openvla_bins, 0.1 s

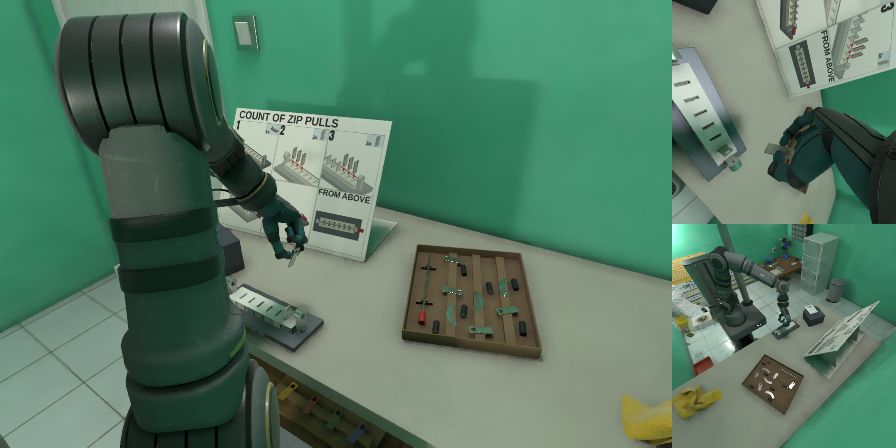R -67 56 693, 30 95 4, 51 -19 84, 4, tips 15 27 90, 17 49 92, 5 38 53. Base. Camera 507, -5 -87 -48

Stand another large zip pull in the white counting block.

123 135 130 131 139 112 0 128 128 128 128 128 128 128 128 128 128 128 128
